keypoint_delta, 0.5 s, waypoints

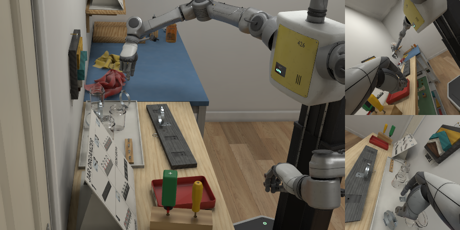R -151 782 1902, 1 100 -1, -28 -1 -96, 20, tips 14 25 134, 17 76 135, 7 47 80, -11 43 71. L 354 774 1062, -18 88 44, 33 47 -82, 0, tips 19 -53 132, 24 -61 136, 6 -49 132, -11 -55 131. Camera 968, 3 46 89, 100 -6 0

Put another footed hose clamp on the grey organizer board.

R464533540515500492479500514t500500500i500500500m500500500r500500500 L500500500501502496498498504t502479489i497519492m500502499r500500500
